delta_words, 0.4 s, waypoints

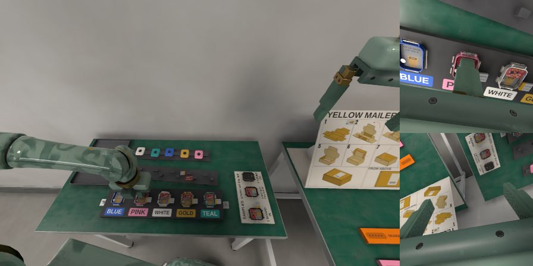R 282 185 207, 0 100 0, -98 0 22, 110. L -210 551 211, 1 100 0, 100 -1 -2, 0. Base. Camera 584, 0 74 68, 100 0 0

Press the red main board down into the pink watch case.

R left 1 away 2 tipaway 0 L right 1 up 15 away 1 ccw 1 open 1 B500500500
